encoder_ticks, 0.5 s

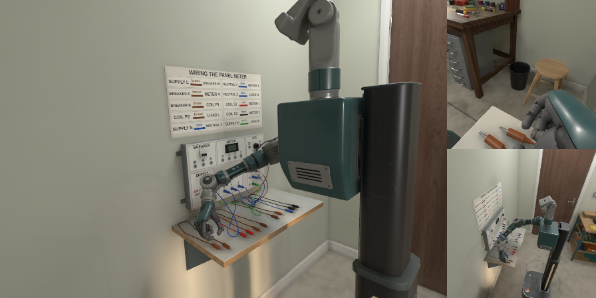R joints 69 12 -101 72 -54 64 131, 389 121 29, -51 -10 -85, -21 98 1, 11, tips 17 28 106, 18 65 107, 6 43 75, -10 40 66, -21 39 60. Torso joints 723. Base. Camera -235 580 474, 76 -63 -15, -64 -76 -6
2837,2189,904,2869,1433,2774,3543,11,17,28,106,18,65,107,6,43,75,-10,40,66,-21,39,60,723,0,0,2048

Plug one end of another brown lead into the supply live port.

2803,2158,893,2827,1422,2755,3522,11,17,29,106,17,66,107,6,44,74,-11,40,66,-21,39,59,723,0,0,2048
